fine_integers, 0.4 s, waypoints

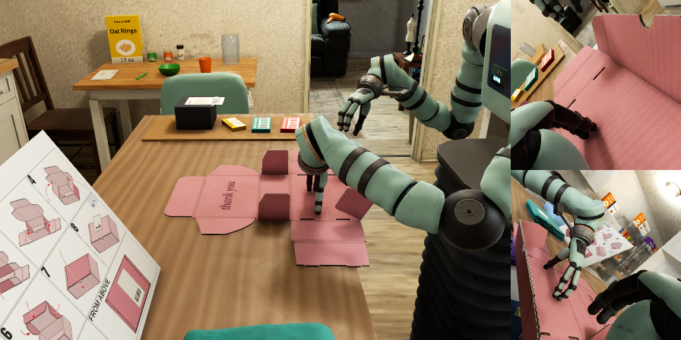R 363 -174 956, 29 34 -89, 60 66 45, 44, tips 13 11 104, 18 67 105, 3 68 105. L 466 29 873, 1 -3 -100, -1 100 -3, 81, tips 13 11 103, 18 -88 105, 4 -90 105. Base. Camera 565 925 1363, 3 -90 -42, -100 -2 -2
36284,-17352,95613,10478,27218,6495,4355,1275,1136,10448,1772,6724,10500,348,6776,10526,46612,2881,87329,-90,31295,-400,8060,1327,1066,10323,1762,-8807,10459,378,-8966,10541,0,0,0

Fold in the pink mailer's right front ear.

36049,-14739,90931,10979,26640,6674,4397,1270,1173,10487,1769,6745,10501,350,6814,10530,46474,3005,86619,-57,31372,36,8060,1227,1066,10223,1759,-8963,10388,433,-8904,10686,-10,11,2
